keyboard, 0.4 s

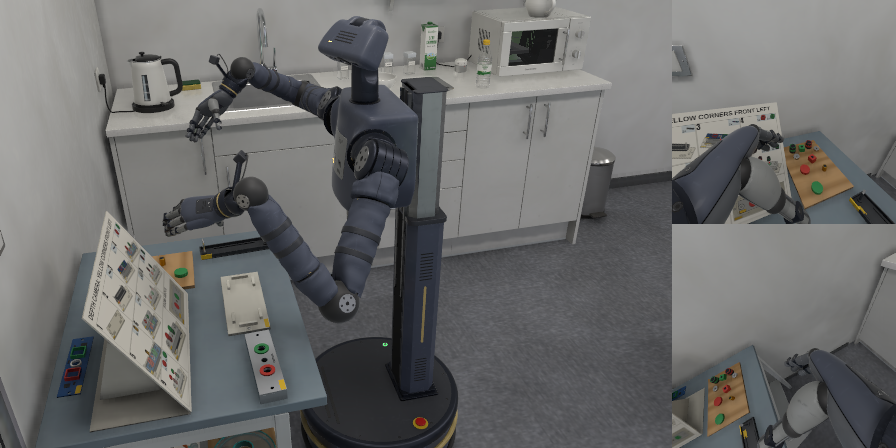R -404 605 1716, -8 64 -77, -86 35 38, 96, tips 15 -12 123, 21 106 124, 4 106 125, -13 107 122, -28 104 102. L -346 666 1260, -28 76 59, 96 19 21, 96, tips 15 12 123, 21 -106 124, 4 -106 125, -13 -107 122, -28 -104 102. Base. Camera 897, -1 48 88, 100 2 0

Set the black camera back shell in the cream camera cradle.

L> a9 f27 w100 k17 e21 j6
